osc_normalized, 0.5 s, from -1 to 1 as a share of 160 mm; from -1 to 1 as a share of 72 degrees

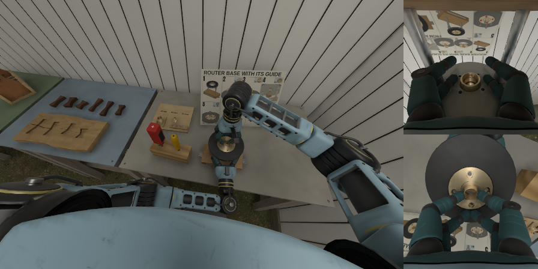R 431 -35 167, 0 0 -100, -28 96 0, 16, tips 19 -16 130, 19 17 131, -19 6 128, -19 -7 128. L 409 -41 111, 99 13 10, -13 99 1, 46, tips 18 31 131, 19 -31 131, -19 -32 131, -19 31 131. Base. Head 10 57. Camera 123 12 651, 53 10 -84, 17 -98 0

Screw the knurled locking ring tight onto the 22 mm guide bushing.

[-0.015, 0.024, 0.003, -0.002, 0.001, 0.229, 0.96, 0.000, -0.006, 0.005, 0.000, 0.010, 0.008, 0.000, 0.015, -0.001, 0.000, -0.013, -0.001, -0.004, 0.003, -0.003, 0.000, 0.000, 0.000, 0.17, 0.000, 0.000, 0.000, 0.000, 0.000, 0.000, 0.000, 0.000, 0.000, 0.000, 0.000, 0.000, 0.000, 0.000, 0.000, 0.000, 0.000]
